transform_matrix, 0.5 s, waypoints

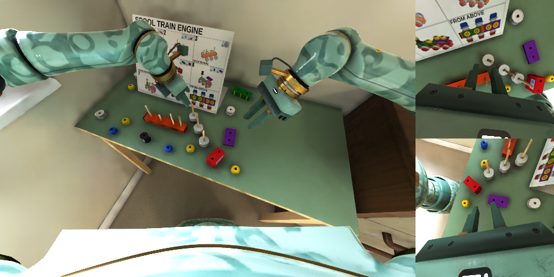R 446 -131 159, -9 50 -86, 98 17 -1, 27. L 568 80 127, 19 -25 -95, -78 -62 1, 27. Base. Camera 192 -1 487, 51 -1 -86, -1 -100 0
right matrix: -0.147 0.985 -0.095 0.446 0.848 0.175 0.500 -0.131 0.509 -0.006 -0.861 0.159; gripper: 0.027
left matrix: 0.591 -0.784 0.189 0.568 -0.743 -0.621 -0.250 0.080 0.313 0.007 -0.950 0.127; gripper: 0.027
base: 0.000 0.000 0.000

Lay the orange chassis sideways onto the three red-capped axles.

right matrix: -0.148 0.985 -0.094 0.446 0.848 0.175 0.500 -0.130 0.509 -0.006 -0.861 0.159
left matrix: 0.826 -0.532 -0.187 0.555 -0.520 -0.847 0.111 0.136 -0.217 0.005 -0.976 0.124; gripper: 0.065
